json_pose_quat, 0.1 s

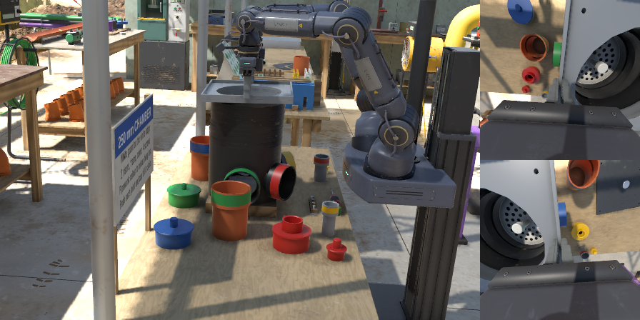R 522 -145 1077, -1 -1 -100, -1 -100 1, 6. L 525 139 1077, -1 0 -100, -1 -100 0, 6. Base. Camera 467 1897 1420, 4 -95 -30, -100 -5 4
{"right": {"position": [0.522, -0.145, 1.077], "rotation": [0.005, 1.000, -0.007, -0.007], "gripper": 0.006}, "left": {"position": [0.525, 0.139, 1.077], "rotation": [0.001, 1.000, -0.006, -0.007], "gripper": 0.006}, "base": [0.000, 0.000, 0.000]}

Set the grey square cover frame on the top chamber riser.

{"right": {"position": [0.522, -0.145, 1.076], "rotation": [0.009, 1.000, -0.008, -0.001], "gripper": 0.000}, "left": {"position": [0.525, 0.139, 1.076], "rotation": [0.001, 1.000, -0.005, -0.005], "gripper": 0.000}}
